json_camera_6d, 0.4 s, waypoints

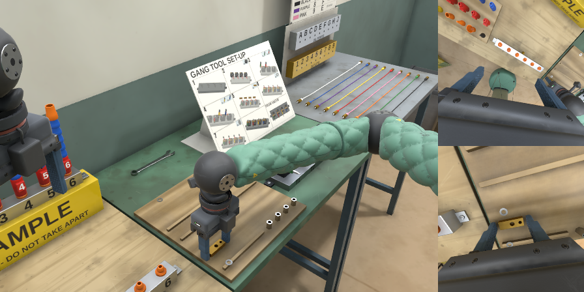R -8 230 898, 0 85 53, 65 -40 64, 62. L -258 86 522, 0 85 53, 39 -49 78, 110. Camera 1559, 0 -85 -53
{"right": {"position": [-0.008, 0.230, 0.898], "rotation": [-0.757, -0.350, 0.552, 0.653, -0.403, 0.641], "gripper": 0.062}, "left": {"position": [-0.258, 0.086, 0.522], "rotation": [-0.919, -0.211, 0.334, 0.395, -0.487, 0.779], "gripper": 0.110}}

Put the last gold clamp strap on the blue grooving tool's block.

{"right": {"position": [-0.008, 0.230, 0.899], "rotation": [-0.757, -0.349, 0.552, 0.653, -0.402, 0.642], "gripper": 0.046}, "left": {"position": [-0.258, 0.086, 0.522], "rotation": [-0.919, -0.210, 0.334, 0.395, -0.486, 0.780], "gripper": 0.110}}
